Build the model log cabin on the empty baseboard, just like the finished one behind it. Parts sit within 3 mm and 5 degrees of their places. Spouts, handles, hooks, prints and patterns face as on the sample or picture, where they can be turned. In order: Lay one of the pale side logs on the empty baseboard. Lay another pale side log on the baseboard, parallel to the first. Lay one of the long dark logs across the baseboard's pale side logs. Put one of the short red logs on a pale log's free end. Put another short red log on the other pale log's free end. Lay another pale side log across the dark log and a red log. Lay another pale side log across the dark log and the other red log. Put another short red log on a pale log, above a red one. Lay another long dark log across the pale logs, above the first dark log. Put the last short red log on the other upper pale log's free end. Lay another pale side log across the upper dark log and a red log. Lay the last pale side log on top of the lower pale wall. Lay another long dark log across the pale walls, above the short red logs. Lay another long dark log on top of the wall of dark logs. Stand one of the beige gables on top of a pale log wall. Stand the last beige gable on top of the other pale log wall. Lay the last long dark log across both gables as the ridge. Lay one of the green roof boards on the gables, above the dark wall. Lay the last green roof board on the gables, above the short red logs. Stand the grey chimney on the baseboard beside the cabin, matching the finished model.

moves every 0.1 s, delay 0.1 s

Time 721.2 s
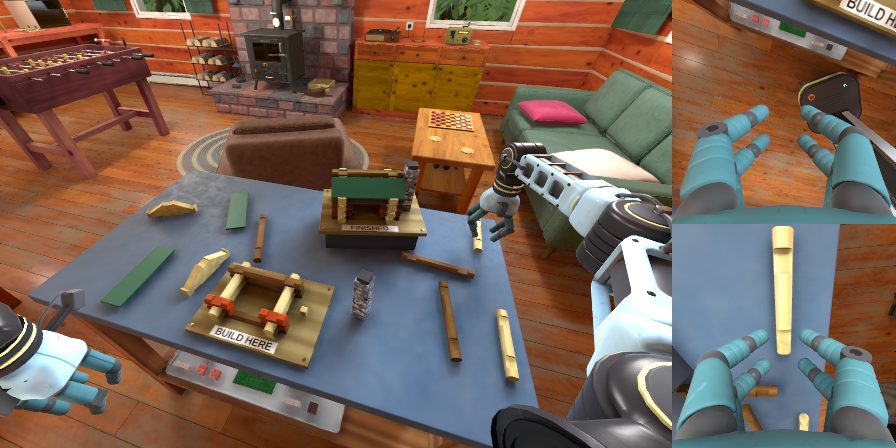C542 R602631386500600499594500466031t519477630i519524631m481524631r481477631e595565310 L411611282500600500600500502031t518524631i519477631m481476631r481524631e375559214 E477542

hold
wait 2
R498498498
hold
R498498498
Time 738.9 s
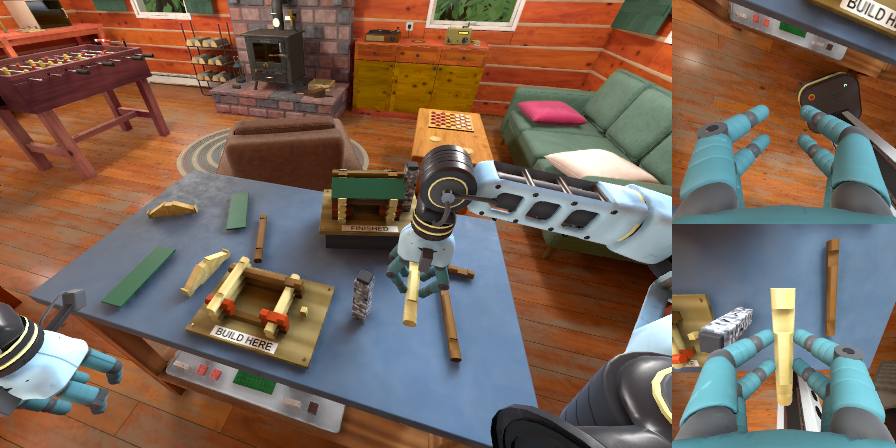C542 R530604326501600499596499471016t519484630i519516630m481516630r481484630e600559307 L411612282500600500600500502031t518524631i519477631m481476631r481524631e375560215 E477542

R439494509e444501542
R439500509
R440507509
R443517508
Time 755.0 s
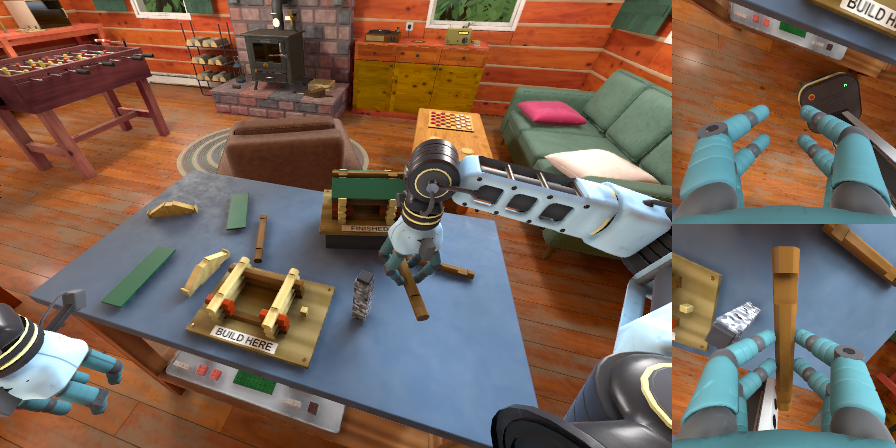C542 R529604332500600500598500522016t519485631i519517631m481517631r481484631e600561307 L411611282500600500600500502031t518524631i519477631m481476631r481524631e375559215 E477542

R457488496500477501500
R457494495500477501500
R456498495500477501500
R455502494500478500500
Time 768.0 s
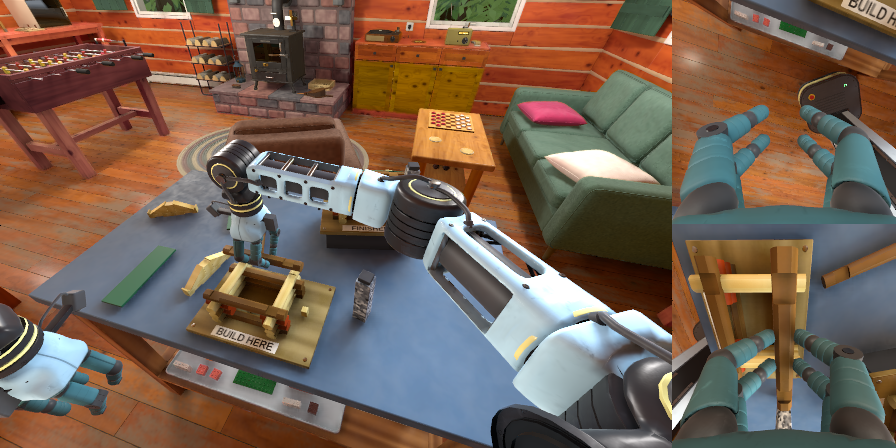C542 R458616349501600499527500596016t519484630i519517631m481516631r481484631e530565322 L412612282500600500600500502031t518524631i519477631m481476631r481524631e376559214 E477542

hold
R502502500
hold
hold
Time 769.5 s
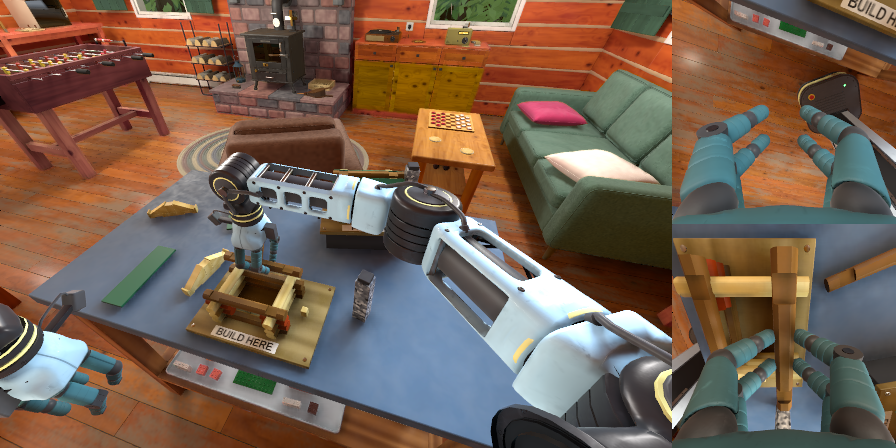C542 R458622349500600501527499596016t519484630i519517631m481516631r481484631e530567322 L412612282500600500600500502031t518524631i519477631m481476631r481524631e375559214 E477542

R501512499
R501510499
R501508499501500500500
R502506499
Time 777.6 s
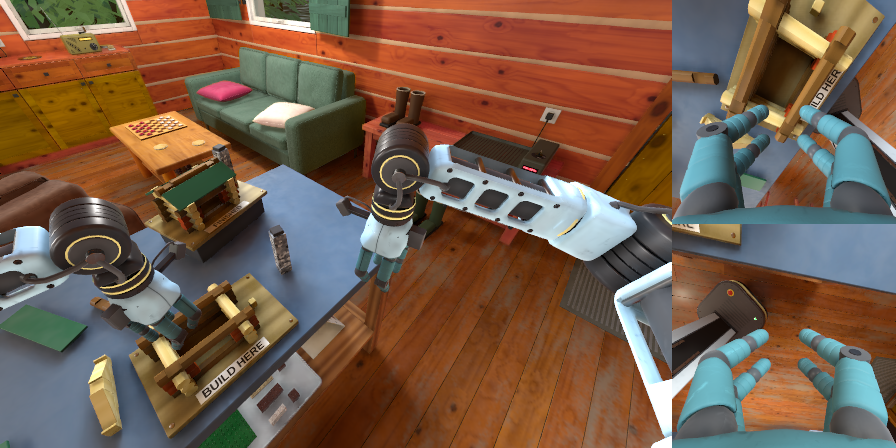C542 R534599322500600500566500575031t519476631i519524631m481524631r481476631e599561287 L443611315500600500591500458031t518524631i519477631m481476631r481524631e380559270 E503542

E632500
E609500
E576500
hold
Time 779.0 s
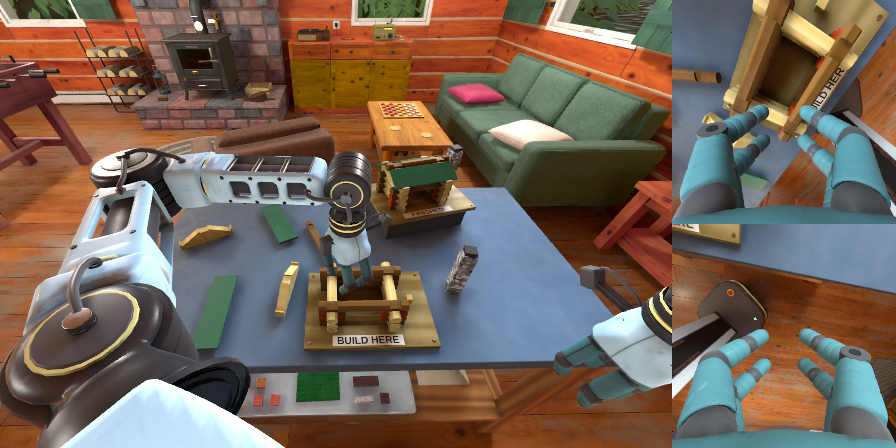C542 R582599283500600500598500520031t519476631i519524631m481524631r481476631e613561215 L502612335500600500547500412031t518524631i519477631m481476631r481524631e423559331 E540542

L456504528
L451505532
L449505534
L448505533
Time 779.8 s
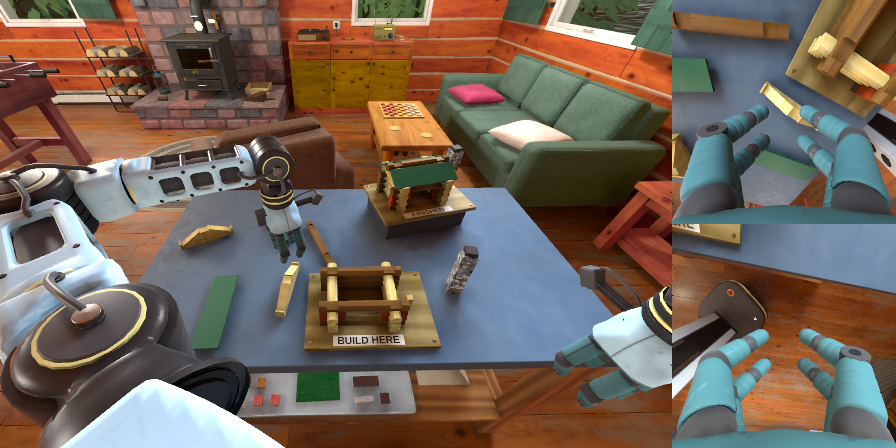C542 R582599283500600500598500520031t519476631i519524631m481524631r481476631e614561215 L467615358501600500547499412031t518524631i519477631m481476631r481524631e403556314 E540542

L449505534e491501491
L449505534
L449505534
L449505533
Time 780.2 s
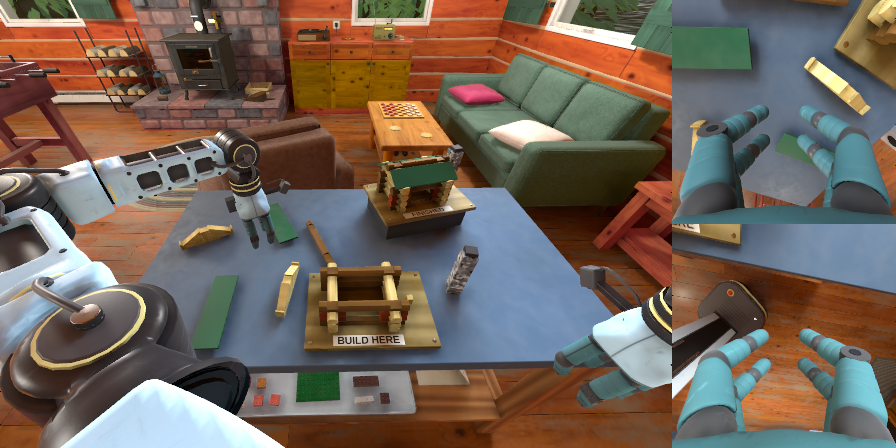C542 R582599283500600500598500520031t519476631i519524631m481524631r481476631e614561215 L449617371501600499547499412031t518524631i519477631m481476631r481524631e401556311 E540542

L449505533
L449506534
L450507534
L451508533
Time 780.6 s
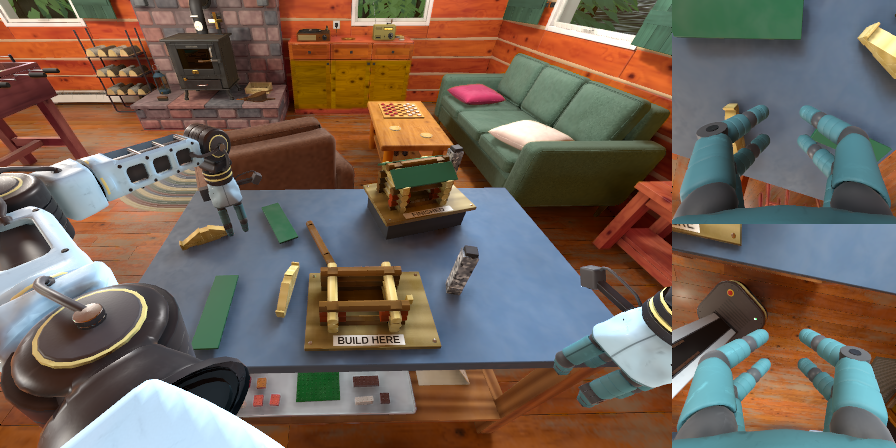C542 R582599283500600500598500520031t519476631i519524631m481524631r481476631e614561215 L430620383501600499547499412031t518524631i519477631m481476631r481524631e402557313 E540542

L454511531
L460513527
L473517518
L487519509
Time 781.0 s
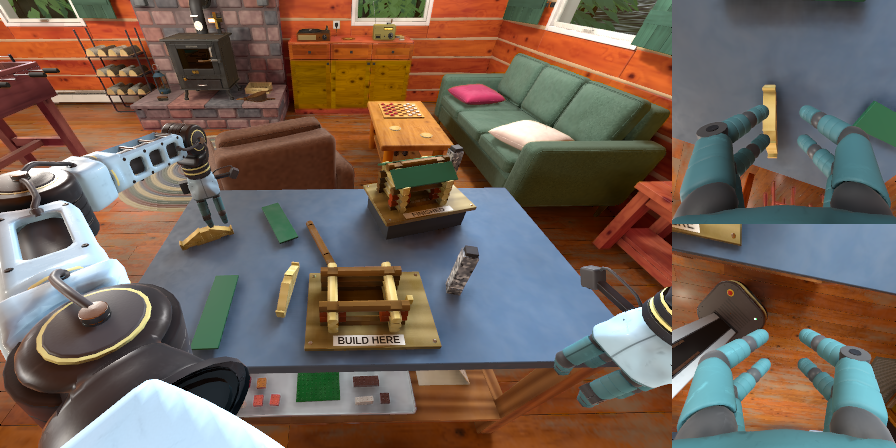C542 R582599283500600500598500520031t519476631i519524631m481524631r481476631e614561215 L413624394501600499547499412031t518524631i519477631m481476631r481524631e408559319 E540542

L496514503
hold
hold
hold
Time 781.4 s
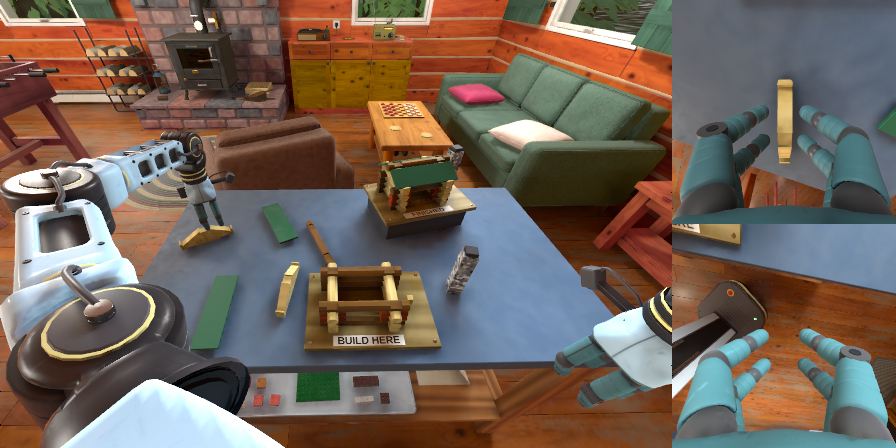C542 R582599282500600500598500520031t519476631i519524631m481524631r481476631e614561215 L411629396500600500547500412031t518524631i519477631m481476631r481524631e409559320 E540542

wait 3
L501499498
L502499498
hold
hold
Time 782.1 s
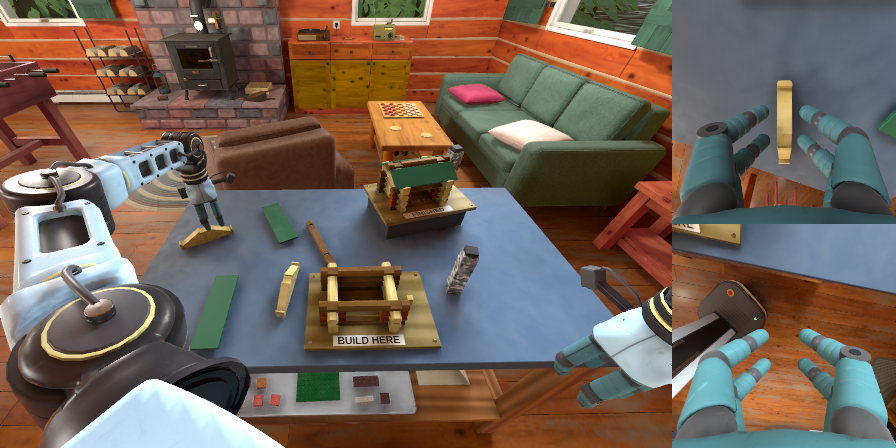C542 R582599283500600500598500520031t519476631i519524631m481524631r481476631e614561215 L412629396500600500547500412031t518524631i519477631m481476631r481524631e409559320 E540542

hold
L500508499
L501517499
L501523499
L501522499
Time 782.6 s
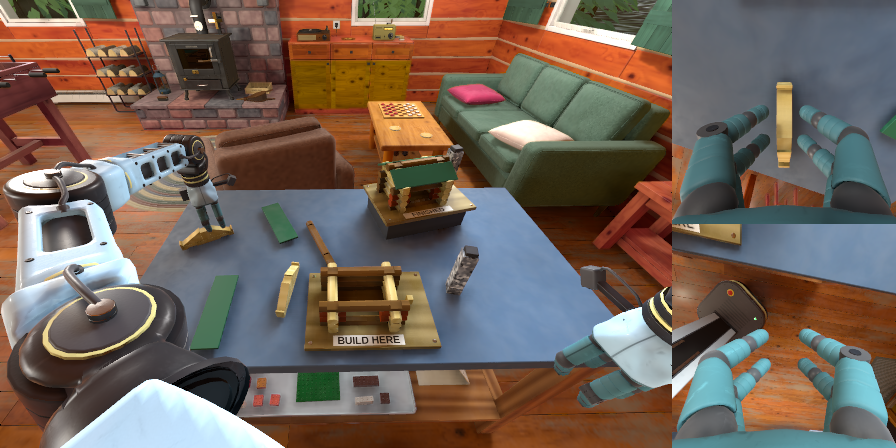C542 R582599283500600500598500520031t519476631i519524631m481524631r481476631e614561215 L412633396500600500547500412031t518524631i519477631m481476631r481524631e410560321 E540542

L500517498
L500512498
hold
hold
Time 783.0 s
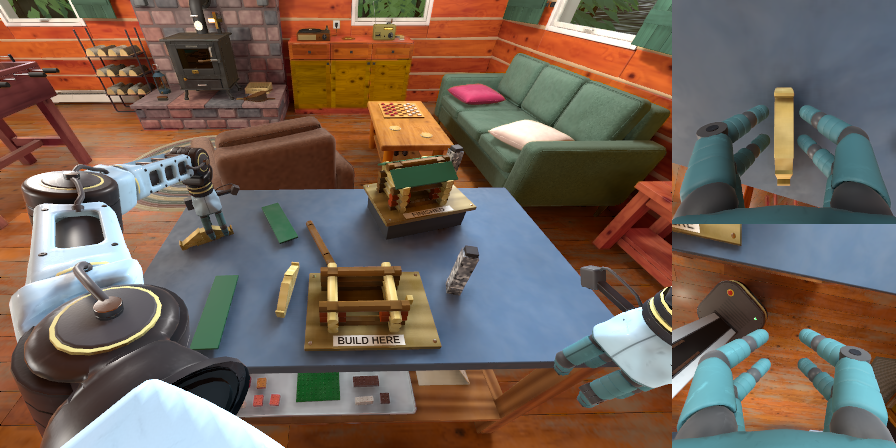C542 R582599282500600500598500520031t519476631i519524631m481524631r481476631e614561215 L412639396500600500547500412031t518524631i519477631m481476631r481524631e411562322 E540542

hold
L500500499t500495500i500505500m500505500r500496500
L500500499500499500500
Lt500494500i500505500
Lt500494500i500505500m500505500r500496500
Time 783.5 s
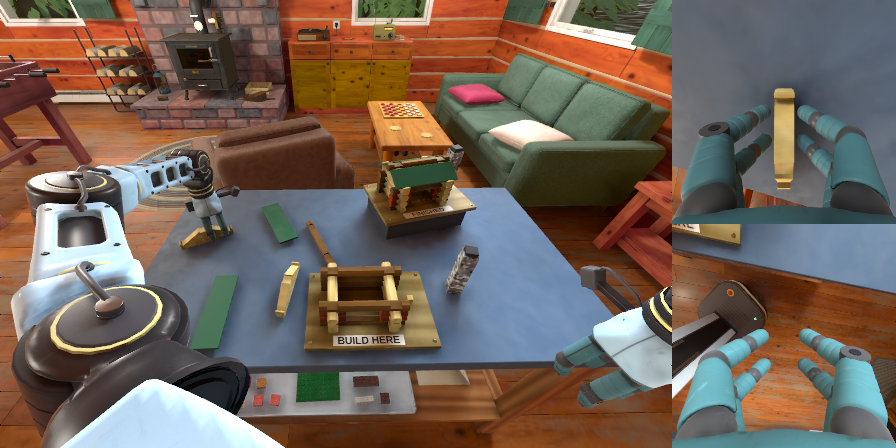C542 R582599283500600500598500520031t519476631i519524631m481524631r481476631e614561215 L412640396500600500548500412023t518520631i519480631m481480631r481521631e411562322 E540542

Lt500495500i500505500m500505500r500496500
Lt500494500i500505500
Lt500500499i500499500m500499500r500496501
L500496498t500498499i500502499m500501500r500500501
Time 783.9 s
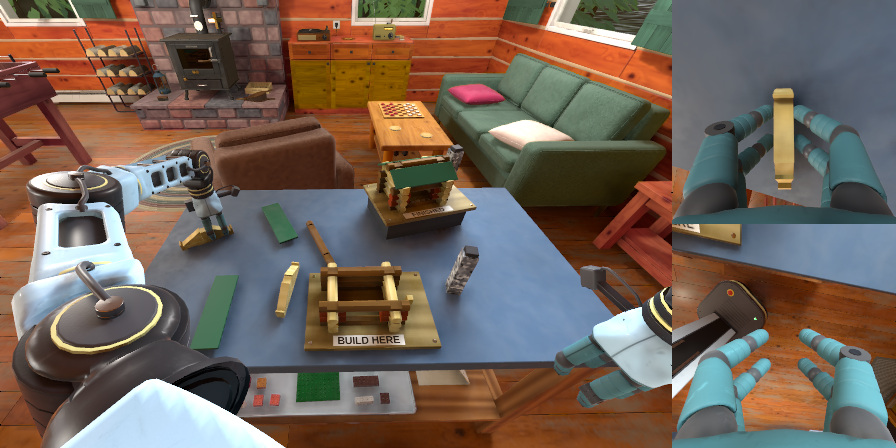C542 R582599283500600500598500520031t519476631i519524631m481524631r481476631e614561215 L412640396500600500548500412017t518516632i519483632m481483631r481518631e411562322 E540542

L500490498t500494497i500510496m500508497r500493497
L500481498t500489496i500517493m500516494r500488494
L502470498t500487495i500520492m500519492r500483492
L507462495500498500500
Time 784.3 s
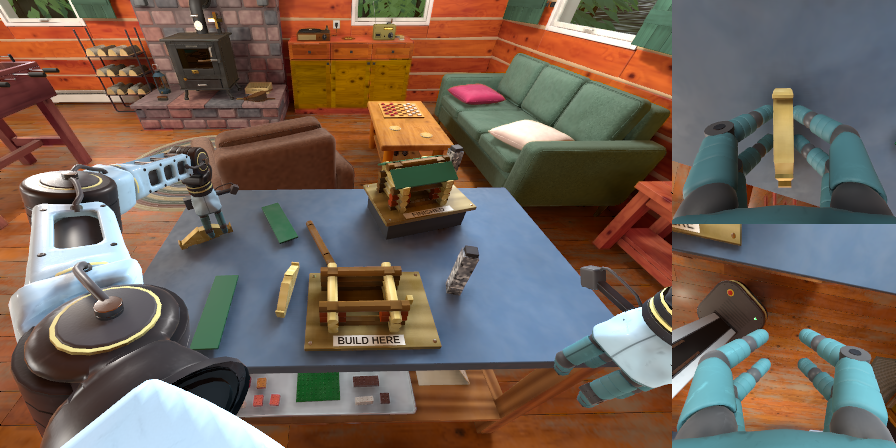C542 R582599282500600500598500520031t519476631i519524631m481524631r481476631e614561215 L412636395500600500548500412015t518515631i519484631m481485631r481516630e410560321 E540542

L521463487500492500500
L536468478500487500500
L547475471500483500500
Re499500501 L551480468500481500500e489498487
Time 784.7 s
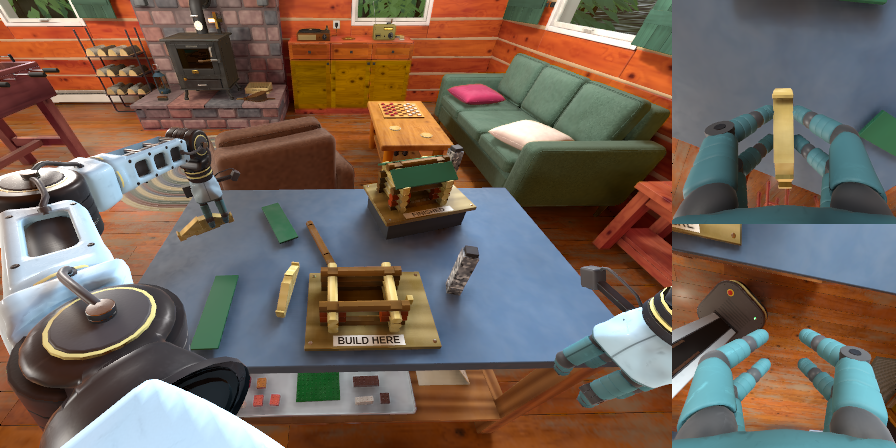C542 R582599282500600500598500520031t519476631i519524631m481524631r481476631e614561215 L420623391500600501557500418014t518514631i519484631m481485631r481516630e405557315 E540542

L553484467499481500500e492500492
L553485467499480500500e496501496
L554486468499480499500
L554487467499480499500
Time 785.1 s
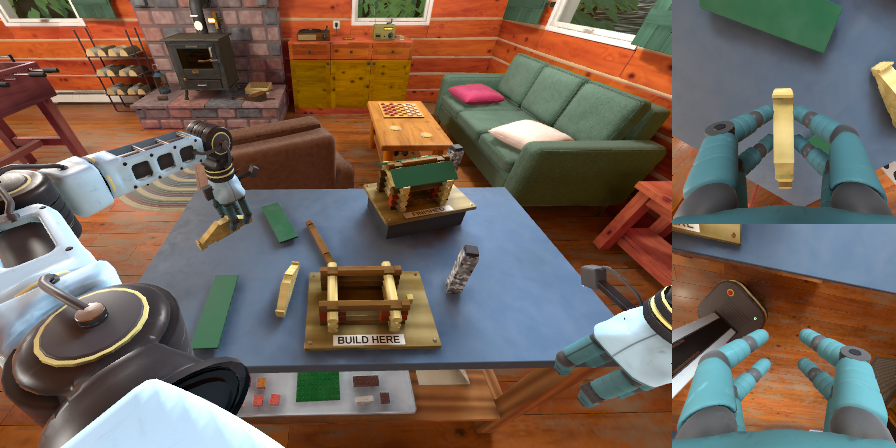C542 R582599283500600500598500520031t519476631i519524631m481524631r481476631e614561215 L439617380499600501575501434014t518514631i519484631m481485631r481516630e402557312 E540542

L555488467499481499500
L555489466499481499500
L554489466499480499500
L554489466499480499500
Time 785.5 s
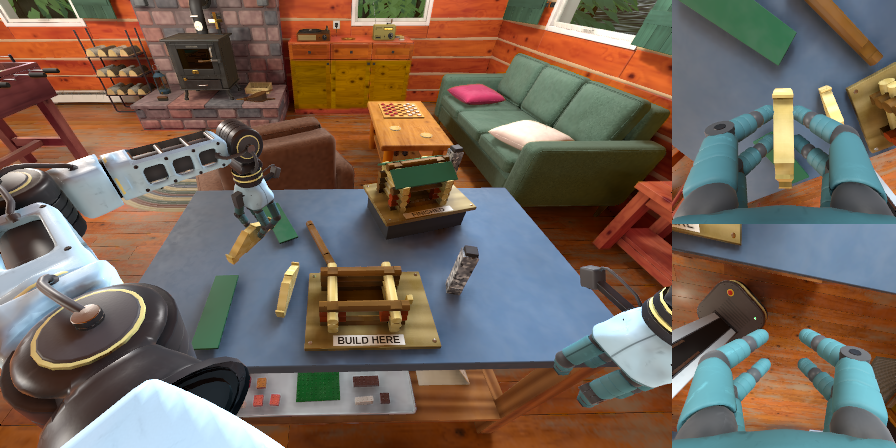C542 R582599283500600500598500520031t519476631i519524631m481524631r481476631e614561215 L458613369499600501589501454014t518514631i519484631m481485631r481516630e404557315 E540542

L554490467499480499500
L555491467499480500500
L555492467499480500500
L554493467500480500500
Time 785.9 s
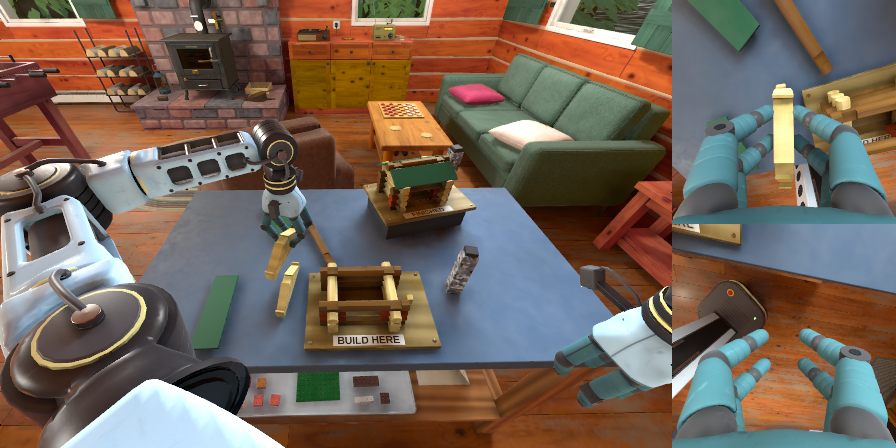C542 R582599283500600500598500520031t519476631i519524631m481524631r481476631e614561215 L477610357499600500597501477014t518514631i519484631m481485631r481516630e412558323 E540542

L550497469500482499500e530502524
L543503472500484499500e529501521
L529511481499489499500e521501514
L515516489
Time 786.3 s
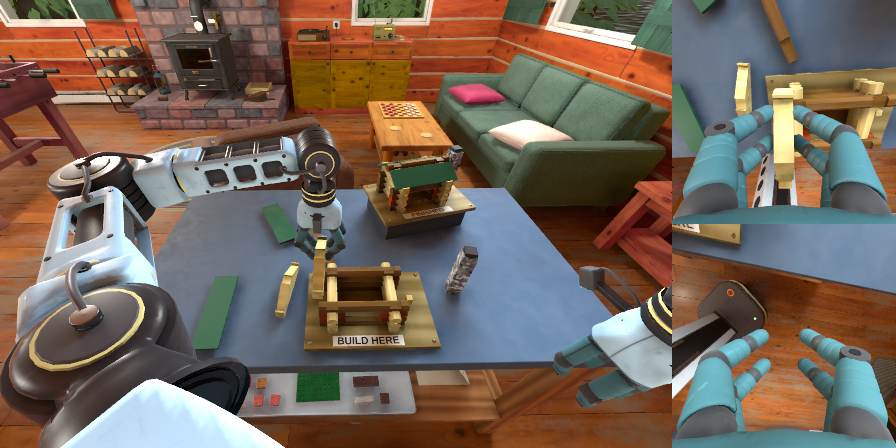C542 R582599283500600500598500520031t519476631i519524631m481524631r481476631e613561215 L495610347499600501600501499014t518514631i519484631m481485631r481516630e421559330 E540542

L505513496
hold
hold
hold
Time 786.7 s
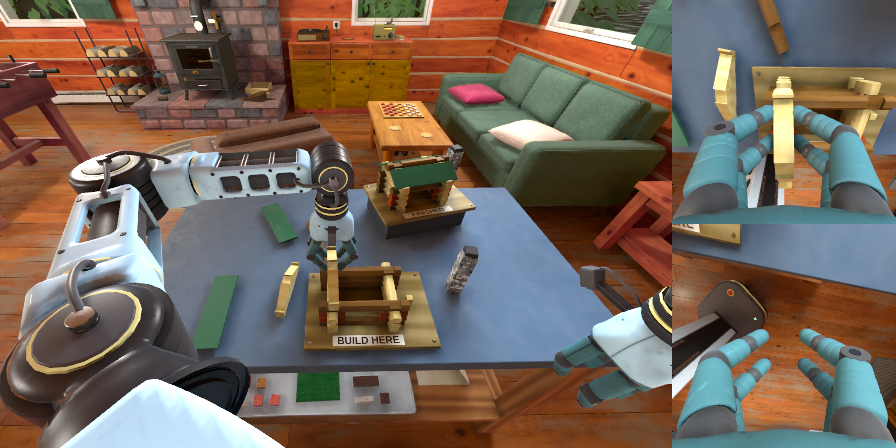C542 R582599283500600500598500520031t519476631i519524631m481524631r481476631e614561215 L497614346500600500600500502014t518514631i519484631m481485631r481516630e422559330 E540542

hold
hold
hold
L499500499
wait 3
L500504498500501500500
L500509498499502500500
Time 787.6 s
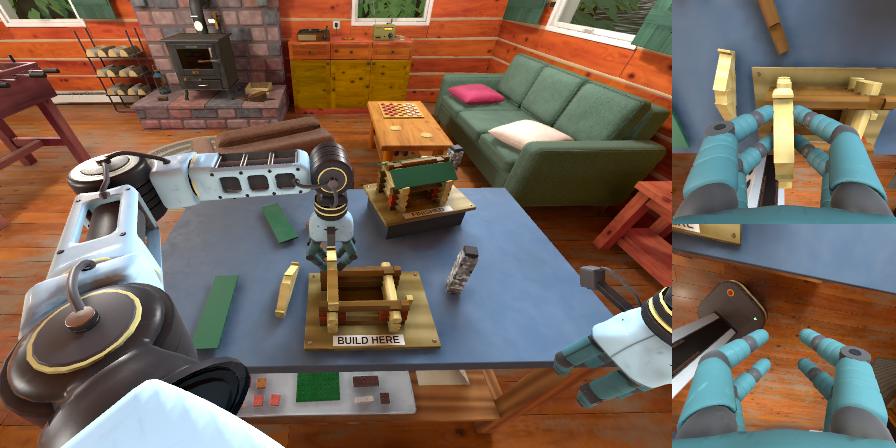C542 R582599283500600500598500520031t519476631i519524631m481524631r481476631e614561215 L497614346500600500600500502014t518514631i519484631m481485631r481516630e422560330 E540542

L500513498
L500514499
L500512499
L500509499
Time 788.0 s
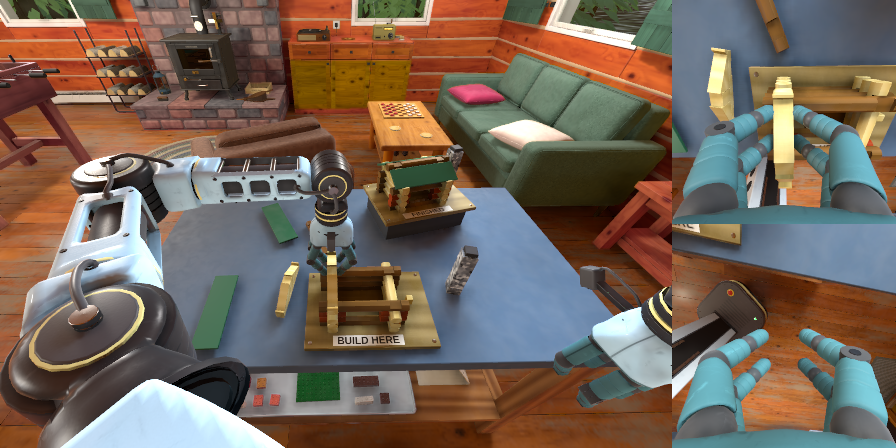C542 R582599283500600500598500520031t519476631i519524631m481524631r481476631e614561215 L497619346500600499600500500014t518514631i519484631m481485631r481516630e422561331 E540542

L500507499
L500505499
hold
hold
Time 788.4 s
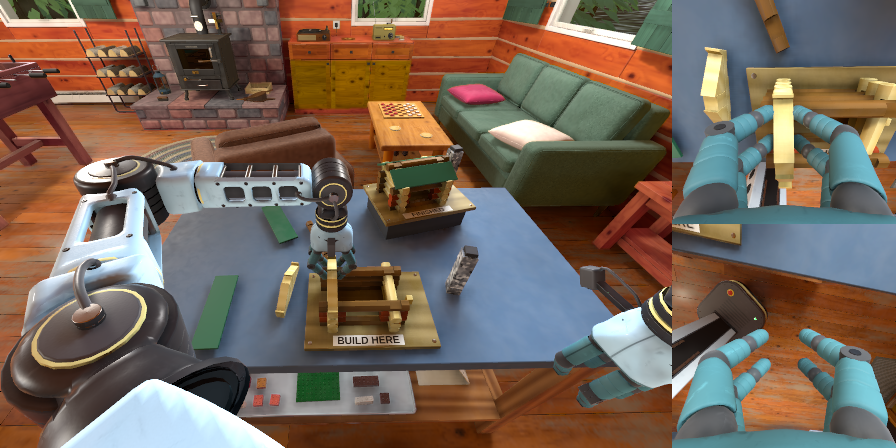C542 R582599283500600500598500520031t519476631i519524631m481524631r481476631e613561215 L497622346500600499600500500014t518514631i519484631m481485631r481516630e422561331 E540542

hold
Lt500491497i500514495m500513495r500488495
L500500498t500497499i500505498m500505498r500496498
Lt500501500i500499500m500499500r500501500
Lt500503500i500497500m500497500r500503500
L500498499t500505500i500495500m500495500r500505500
L500495499t500508500i500493500m500493500r500507500
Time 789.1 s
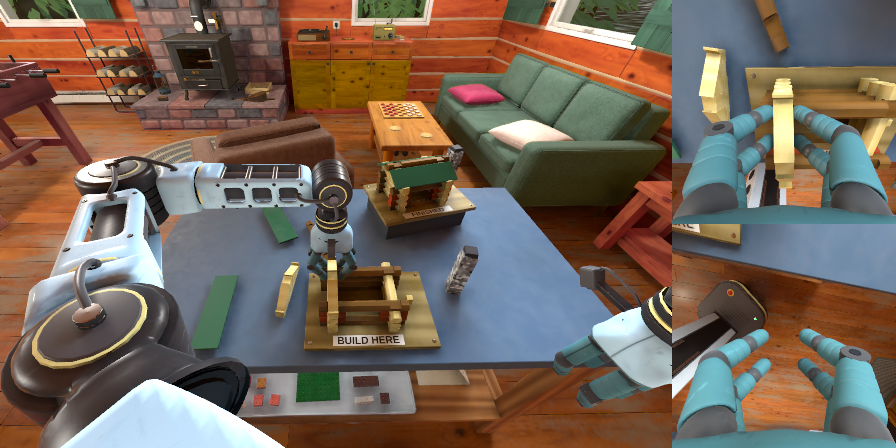C542 R582599283500600500598500520031t519476631i519524631m481524631r481476631e614561215 L497622346500600499600500500019t518517631i519481631m481483631r481518630e422561331 E540542

L500487499t500506500i500495500r500505500
L499478499i500498500r500502501
L499465499m500499500
L496459499500501500500
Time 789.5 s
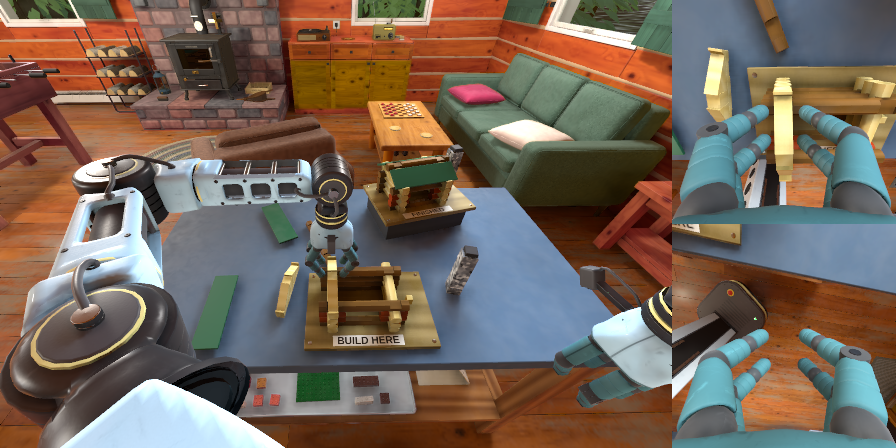C542 R582599283500600500598500520031t519476631i519524631m481524631r481476631e613561215 L497617346500600499600500500031t518524631i519476631m481477631r481523631e422560330 E540542

L482468500500503500500
L464487501501505500500
L452511502501507501500
L449528502500507501500
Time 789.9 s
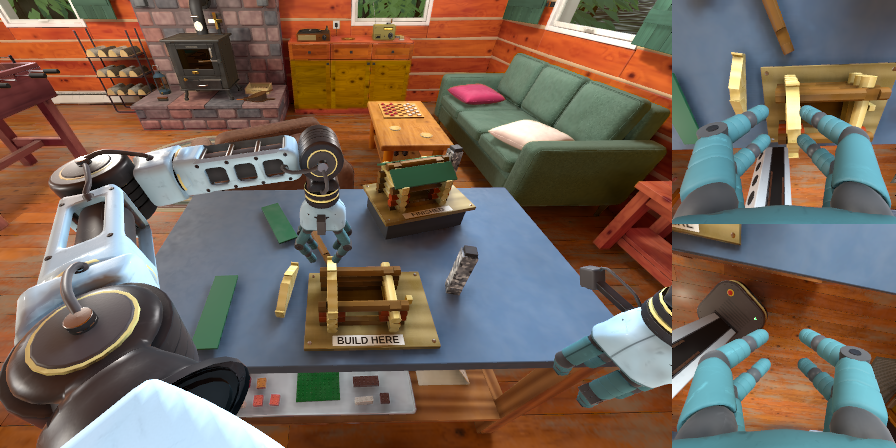C542 R582599283500600500598500520031t519476631i519524631m481524631r481476631e613561215 L489608346500600500600500496031t518524631i519476631m481477631r481523631e413558324 E540542

L453536502500507501500
L459536502500506500500r500501500
L471531501501504500500
L482525499
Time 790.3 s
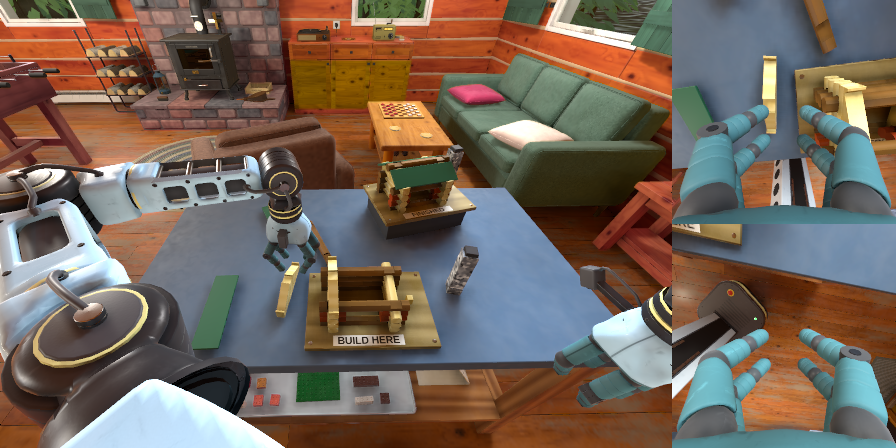C542 R582599283500600500598500520031t519476631i519524631m481524631r481476631e614561215 L473620348500600500599500488031t518524631i519476631m481477631r481523631e404557314 E540542

L492516499
hold
hold
hold
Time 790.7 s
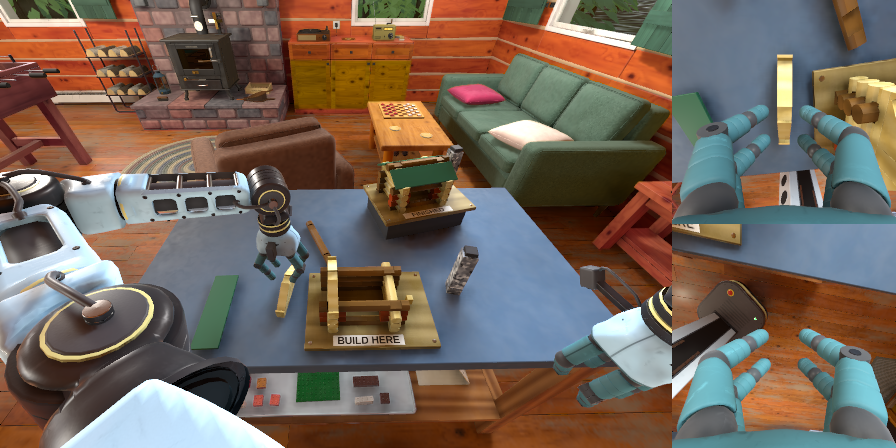C542 R582599283500600500598500520031t519476631i519524631m481524631r481476631e614561215 L470626348500600500599500487031t518524631i519476631m481477631r481524631e403557313 E540542

hold
L500509498
L500518498
L500523499
L500522499
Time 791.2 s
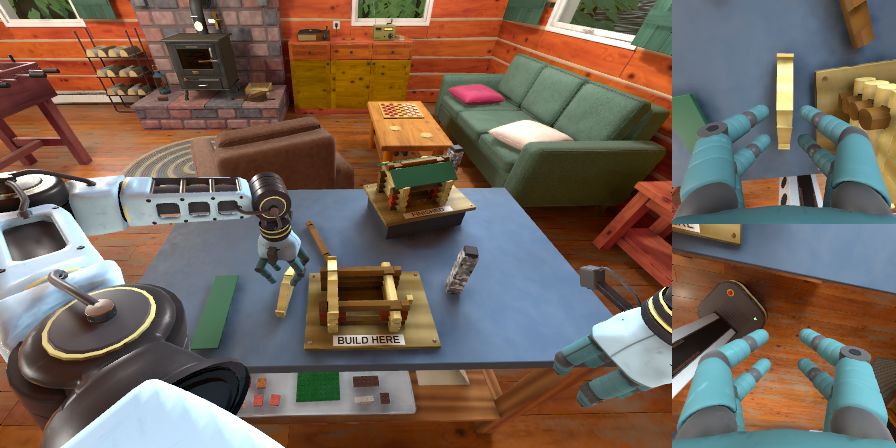C542 R582599283500600500598500520031t519476631i519524631m481524631r481476631e614561215 L470631348500600500599500487031t518524631i519476631m481477631r481524631e403557314 E540542

L500518499
L500513498
hold
L500502499
